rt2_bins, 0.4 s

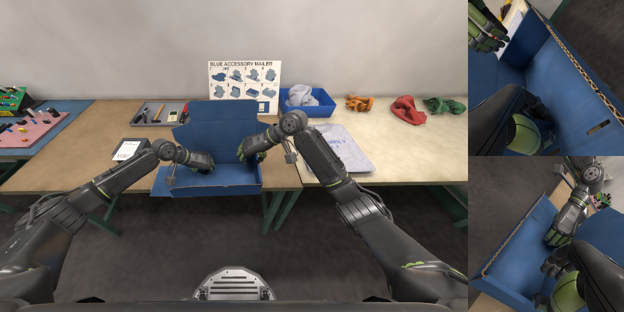R 496 -68 113, 19 -1 -98, -1 100 -2, 33, tips 15 23 124, 21 71 125, 4 71 125, -12 72 122, -28 74 109. L 517 126 17, 27 2 -96, -11 99 -1, 6, tips 14 -36 123, 20 -56 123, 4 -58 125, -13 -56 121, -28 -58 109. Base. Head 0 48. Camera 99 0 584, 67 0 -74, 0 -100 0

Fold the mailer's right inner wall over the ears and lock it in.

0 129 157 83 124 148 127 160 128 128 128 128 129 128 128 128 128 128 128 128 128 128 128 129 129 132 128 128 128 232 127 127 128 127 131 127 128 127 128 128 127 128 128 127 128 128 128 128 128 128
